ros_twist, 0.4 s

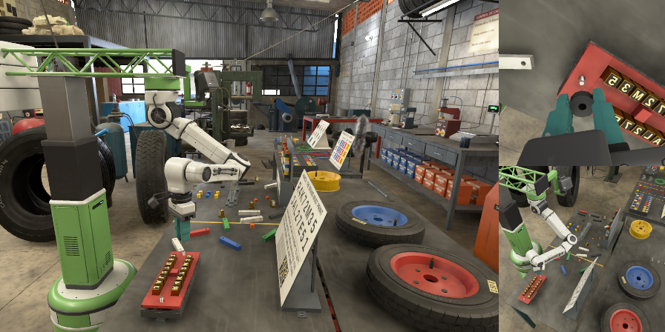R 489 -359 121, 0 0 -100, 67 -74 0, 25. Base. Camera 749 -1230 588, -5 97 -25, 100 5 1

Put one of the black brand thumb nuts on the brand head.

twist: {linear: {x: 0.000, y: 0.002, z: -0.039}, angular: {x: 0.02, y: -0.01, z: 0.15}}
gripper: {position: 0.000}
cmd_vel: {linear: {x: 0.000, y: 0.000}, angular: {z: 0.000}}
